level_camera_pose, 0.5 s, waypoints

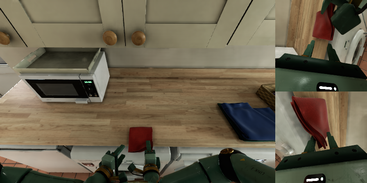R 55 644 216, 0 43 90, 0 -90 43, 38. L -75 606 176, 39 53 75, 0 82 -58, 43. Base. Head 0 46. Camera 1583, 0 72 70, 100 0 0
R514661304500543590500410543038 L481651294539553575500582442043 B500500500 E500500

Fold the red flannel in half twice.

R514661302
